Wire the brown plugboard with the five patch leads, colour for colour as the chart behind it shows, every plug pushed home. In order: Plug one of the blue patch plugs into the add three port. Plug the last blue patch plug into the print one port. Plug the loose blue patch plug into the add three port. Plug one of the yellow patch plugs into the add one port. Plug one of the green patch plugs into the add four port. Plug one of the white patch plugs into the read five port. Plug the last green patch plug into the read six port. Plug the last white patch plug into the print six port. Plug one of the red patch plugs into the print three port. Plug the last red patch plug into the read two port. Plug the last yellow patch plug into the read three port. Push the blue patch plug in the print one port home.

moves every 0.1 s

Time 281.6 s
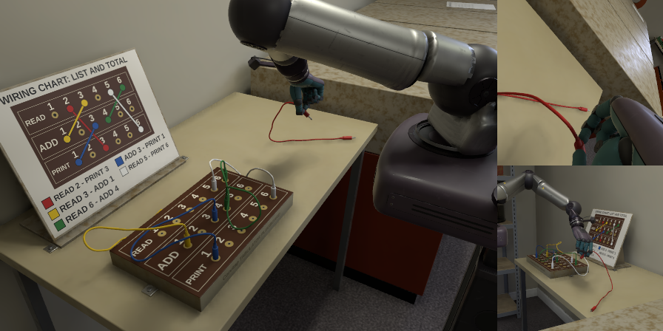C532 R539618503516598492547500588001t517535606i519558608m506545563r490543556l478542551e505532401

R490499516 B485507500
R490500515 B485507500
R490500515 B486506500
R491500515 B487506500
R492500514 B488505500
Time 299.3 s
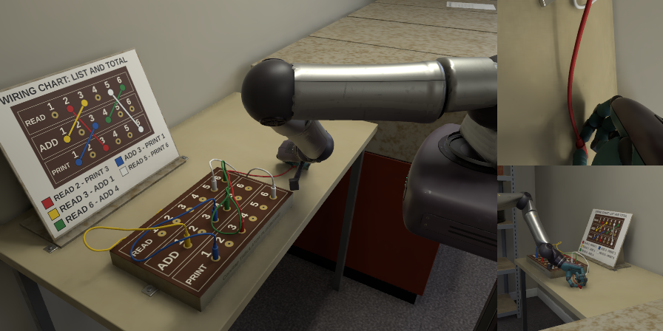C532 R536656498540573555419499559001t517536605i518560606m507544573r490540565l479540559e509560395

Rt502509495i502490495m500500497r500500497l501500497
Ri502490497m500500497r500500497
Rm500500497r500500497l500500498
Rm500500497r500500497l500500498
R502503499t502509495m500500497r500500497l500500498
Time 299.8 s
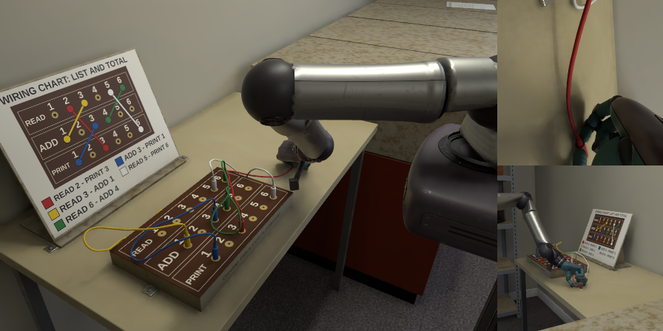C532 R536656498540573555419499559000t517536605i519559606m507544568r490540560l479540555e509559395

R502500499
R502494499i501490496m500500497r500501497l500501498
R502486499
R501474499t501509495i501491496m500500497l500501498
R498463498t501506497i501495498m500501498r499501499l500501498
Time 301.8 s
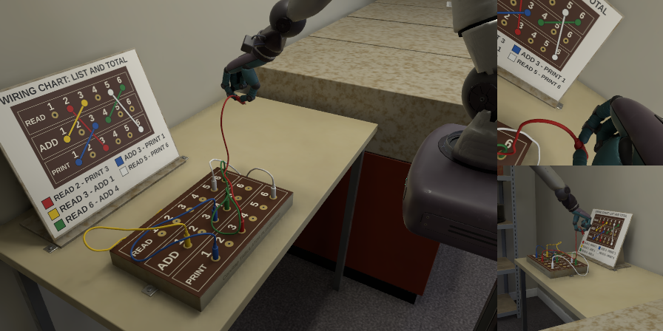C532 R494598478499600499420500559001t517536606i518558608m507545563r490543556l478542551e573484432

R460482461481500514500
R462486457481498513500
R464489455481496513500
R466494453482493512500
R467498452481491512500
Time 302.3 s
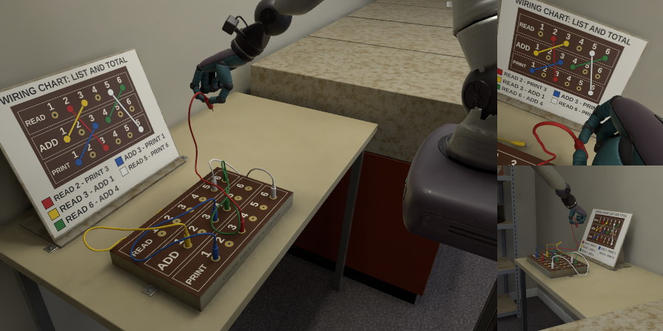C532 R475591456480593469416500555001t517536606i518558608m507545563r490543556l478542551e580490444

R469503450481489512500
R472508450480489511500
R477518452480489511500
R481530455480489510500
R485543463483489508500
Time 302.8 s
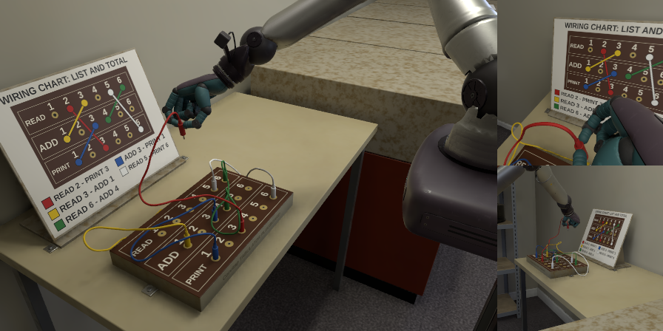C532 R463598435474576440408500540001t517536606i518558608m507545563r490543556l478542551e580514465

R488552471486489506500
R492558479491488503500t502512494e491592527
R495560485496489502500t502508496i501492496
R497557490499490501500t502507497i501494497
R498551493500493500500t502506497
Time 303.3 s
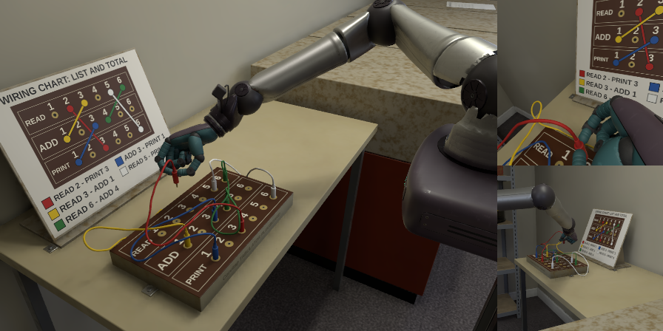C532 R460622427482568429403500524001t517536606i518558608m507545563r490543556l478542551e575550477

R500542496500495500500t502508496i502493496
R501534498t501506497i501494497
R501524499i501495497
R500516499
R500508499
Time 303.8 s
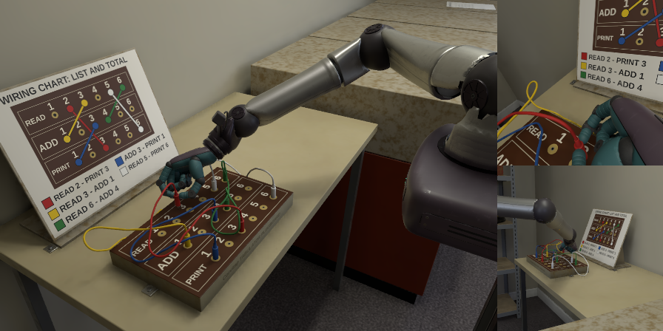C532 R460635426484568428402500521001t518536606i519558608m507545563r490543556l478542551e574564477

hold
R501501500
hold
hold
R501499500
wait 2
R501498499
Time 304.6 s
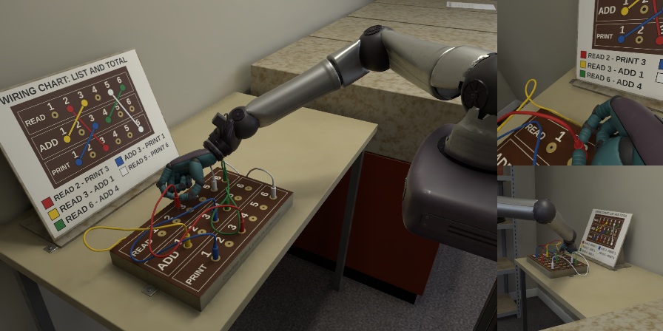C532 R460635426484568428402500521001t518536606i519558608m507545563r490543556l478542551e574565476

hold
hold
hold
R500502496499500501500
R500504493
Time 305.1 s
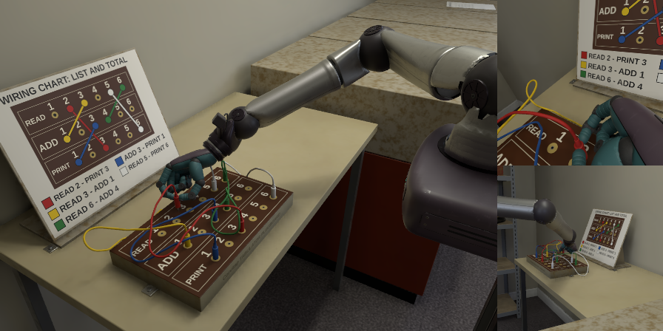C532 R460635426484568428402499521001t518536606i519558608m507545563r490543556l478542551e574565476

R499506490498500502500
R499506488498500502500
R499505489
R499503491499500501500
R500502495
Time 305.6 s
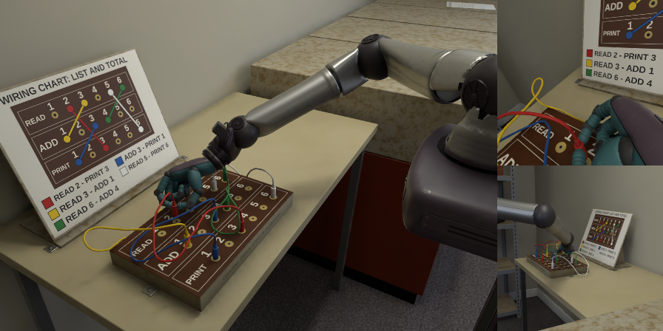C532 R459638422483566427402498521001t518536606i519558608m507545563r490543556l478542551e573570476

R501503498
R501503499
R501504500
hold
hold
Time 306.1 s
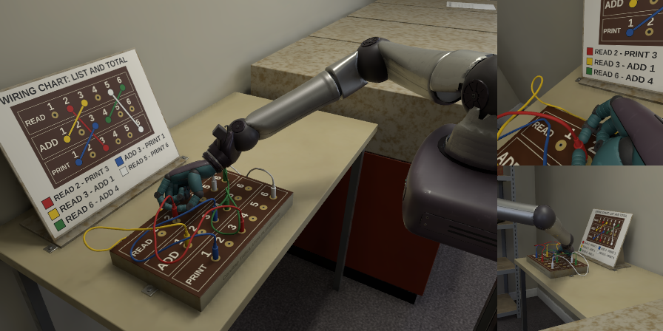C532 R459639421483565426402498521001t518536606i519558608m507545563r490543556l478542551e573571476

Ri501494497
Rt500507496i501493497
Rt500509495i501492496
Rt501510494i502491495
R501501499t501512494i502489495
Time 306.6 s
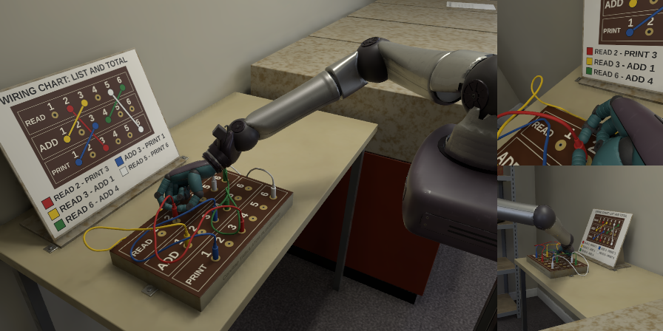C532 R459639421483566427402498521001t518536606i519558608m507545563r490543556l478542551e573571476

R501502500t501512493i502489494
R501504500t501511494i502490494
R501506500t501512494i502489494
R501506499
hold
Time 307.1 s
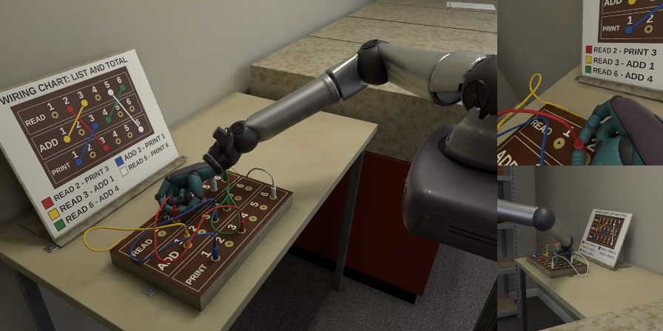C532 R459641422482565426402498521001t518535606i518558607m507545563r490543556l478542551e573573475

Rt500512493
hold
hold
R501501499t500506497i501494498
R500500499t500500501i500499500
R500499499t500498500i500502500
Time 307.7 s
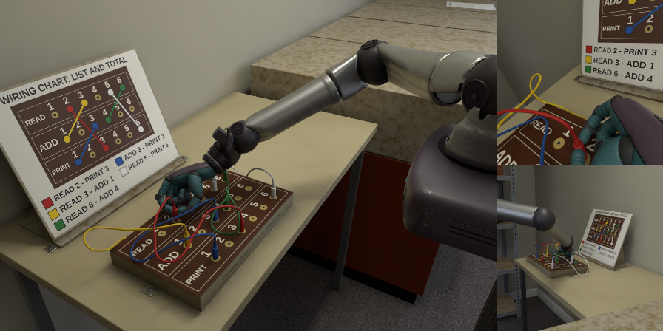C532 R459641422483566426402498521002t519535607i518558608m507545563r490543556l478542551e573573475

R500499499501500500500t500495502i499505500
R501499498506500498500t500496500
R501498497512500496500
R501498497511500496500i500502500m500499505r500500503l500499501
Rt499499499i500501500m500498507r500497506l501498505
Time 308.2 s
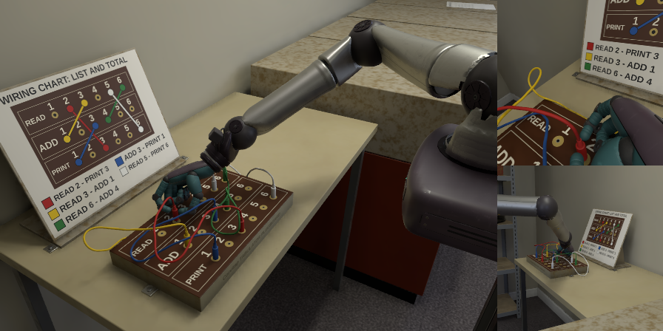C532 R459641421485573433402499521008t518531607i518563608m507545564r490543557l478542551e567562475

Rm500498508r500499504l500498504
Rm500500506r500498505l501498506
Rm500501504r500499505
Rt500505500i501495500m500501503l501500504
R501500499
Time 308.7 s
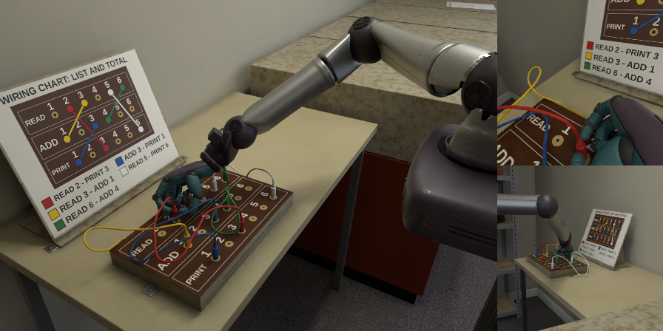C532 R459641421485574434402500521005t518532606i518561608m507544574r490540565l479539559e566560474

R500501499i500495500r500500501l500500501
Ri500495500
Rt500499499i500498499
Rt501505497i502493496m500500498r500500498l500500498
Rt501512493i502489492m500500497r500500497l501500497
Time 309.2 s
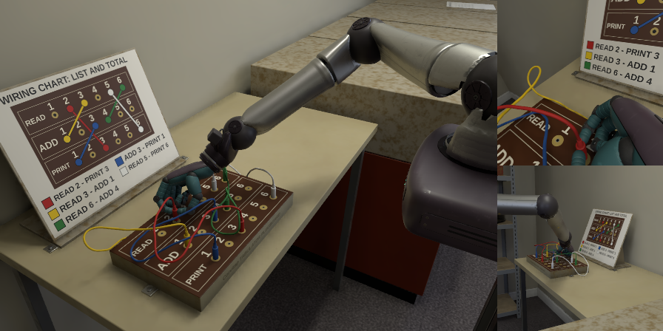C532 R459641421485574434402500521001t518534605i519557607m507544573r490540565l479539559e566560474

Rt501514492i502488492m500500497r500500497
Rt501515492i503486492m500500497r500500497l501501497
Ri503485492m500500497r500500497
Rm500500497r500500497l500500498
R501500500t502515492m500500497r500500497l500500498
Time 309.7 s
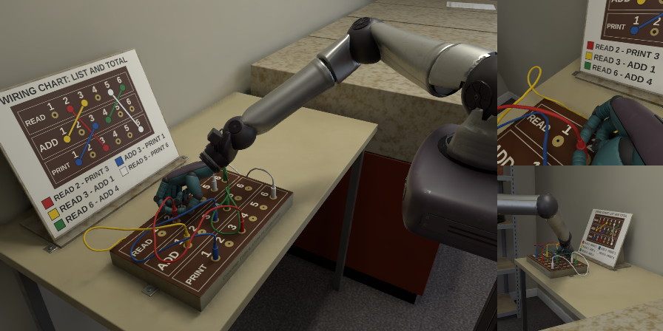C532 R459641421485574434402500521001t517535606i518557608m507544568r490540560l479540555e566560474

hold
R502501500i503485490m500500497r500501497l500501498
R502502500
Rm500500497l500501498
Rm500501498r499501499
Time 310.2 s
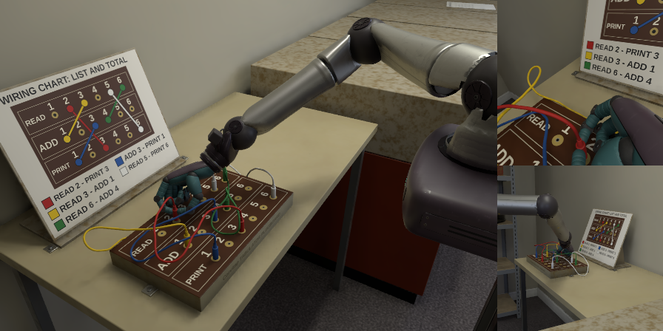C532 R459641421485574434402500521000t518535606i520557608m507544564r490541557l479541552e566560474

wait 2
R502502500r500502499l500501500
R502503500
R502504500
R502505499
R502506499
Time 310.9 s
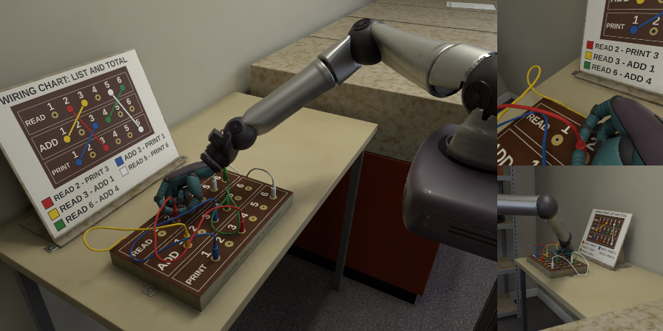C532 R459641421485574434402499521001t518535606i520557608m507545563r490543556l478542551e567561474

R502506499
R502506500
R502507500
R503507499
R503508499
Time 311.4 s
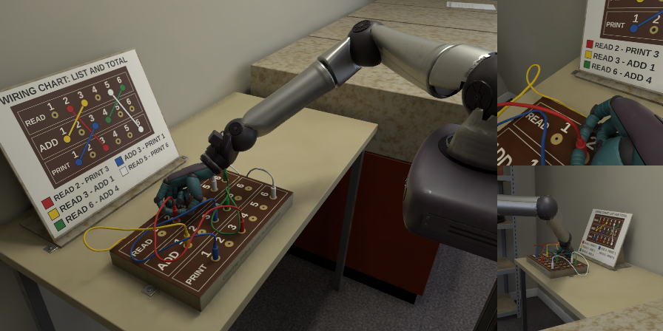C532 R459642421485574434402499521001t519535605i520557607m507545563r490543556l478542551e566562474

R503508499
R503508499500500499500
R503506500
R503507500t500514493m500500499
hold
R503506500
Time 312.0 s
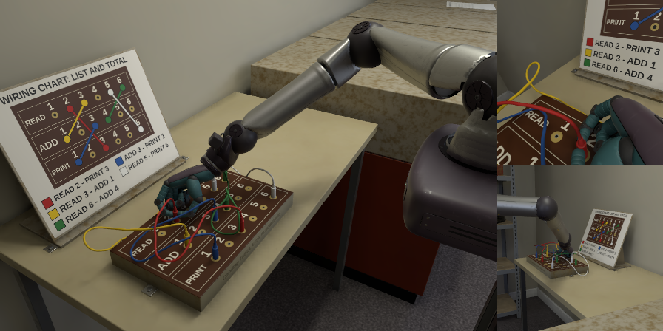C532 R459643421485574435402499522001t519535605i520557607m507545563r490543556l478542551e566563474

R502502500
R502498500
R501497500
hold
hold
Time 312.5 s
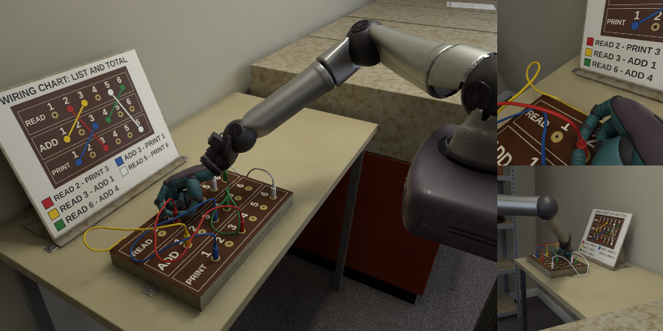C532 R459643421486574435402500521000t519536605i520557608m507545562r490543556l478542551e566561474

hold
R501499501t501507497i501492495
R501500501t501500500i500499500
Rt500498501i500502500
Rt500496501i500504500
R501497500t498489500i499512499m500499503r500499502l500499501
R502493501t496478503i497523502m500499507r500497503l501498505
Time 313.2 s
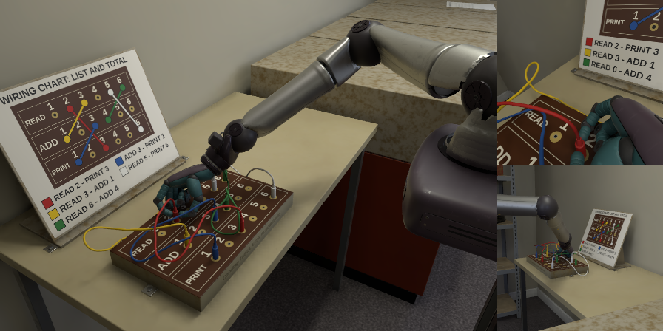C532 R459643422486574435402500522009t518530606i520563608m507544563r490543556l478542551e566562474

R502488503t497484503i496518502m500498507r500499505l500499503
R502485506501500500500t498491502m499500506r500499503l501498503
R502481507503503499500m499500505r500500502l501498503
R503478507507506498500r500500502
R504476506511510497500m500500502r500500502l500500502
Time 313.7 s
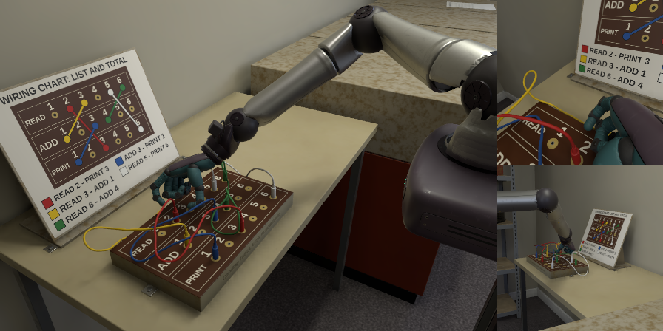C532 R460637424485576437403500524033t515514609i516580610m506543573r490541562l479538557e566551474

R504475505514513496500r500500502l500500502
R503475505516514495500m500500501r500500502
R501475506516515494500r500500502l500500501
R497477510516515493500r500500502l500501501
R493479512516515493500
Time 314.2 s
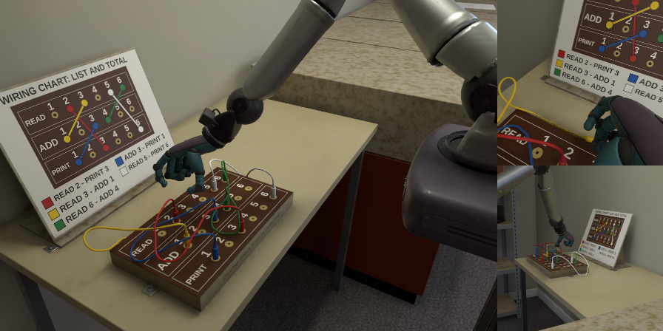C532 R461628427481588457409501542033t515514609i516580610m506543574r490541565l478538559e550513450

R489483515516515492500
R486488515516516491500
R483493516515516491500
R481496515515515490500
R480499515514515490500
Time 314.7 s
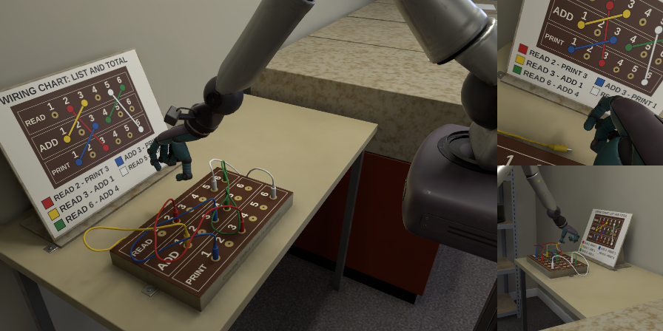C532 R455624435487598483423500564033t515514609i516580610m506543574r490541566l478539560e532502409

R480502514514515489500
R481506512514515488500
R482510510513514487500
R484515508513514487500
R487519507512514486500
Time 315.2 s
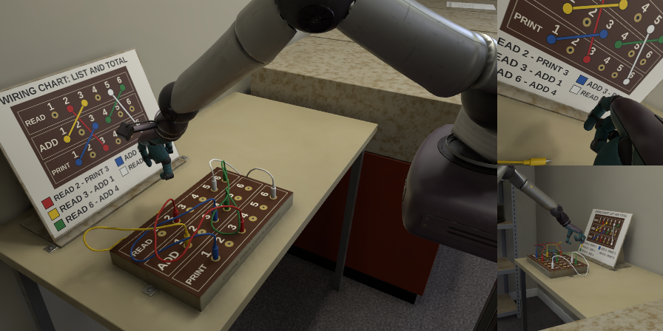C532 R447627442503600503439499579033t515514609i516580610m506543574r490541566l478539560e519523373

R490523505511515486500
R492524504510515486500
R494525503510515485500
R496525503509514485500
R498525502507512488500
